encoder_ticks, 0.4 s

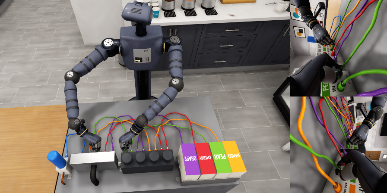R joints 76 50 -94 61 139 -41 -122, 691 -319 915, 62 1 -79, -2 100 0, 0, tips 13 41 123, 16 58 127, 7 45 62, -11 44 56, -22 42 51. L joints 80 -1 -102 51 87 -21 -48, 701 -133 921, 62 -3 -79, -1 100 -4, 0, tips 16 -44 123, 16 -61 127, 7 -45 63, -10 -43 55, -22 -42 51. Torso joints 727. Base. Camera 1167 -15 2052, -62 2 -79, 5 100 -2
2912,2615,979,2740,3628,1581,660,0,13,41,123,16,58,127,7,45,62,-11,44,56,-22,42,51,2954,2040,887,2624,3039,1806,1504,0,16,-44,123,16,-61,127,7,-45,63,-10,-43,55,-22,-42,51,727,0,0,2048

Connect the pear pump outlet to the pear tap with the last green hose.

2913,2608,980,2731,3627,1579,661,0,19,74,106,24,19,105,7,45,63,-11,44,56,-22,41,51,2954,2039,886,2621,3038,1806,1507,0,22,-82,98,26,-13,97,7,-45,63,-10,-43,55,-21,-41,51,727,0,0,2048
